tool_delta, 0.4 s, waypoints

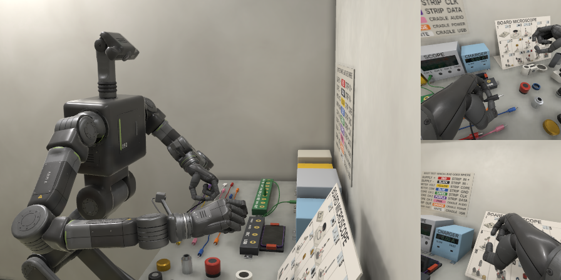R 53 401 892, 70 54 46, 68 -71 -20, 9, tips 18 30 107, 18 64 108, 6 43 74, -10 41 66, -21 39 59. L -44 452 1161, -10 83 -55, -97 3 23, 1, tips 18 -35 105, 19 -57 107, 7 -45 62, -10 -43 56, -22 -42 51. Base. Camera 1339, -1 21 98, 100 5 0

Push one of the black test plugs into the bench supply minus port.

R500500500500500500499t500500500i500500500m500500500r500500500l501500499 L395401454521503486499t500493497i501506497m500500500r500500500l501500500 B500500500
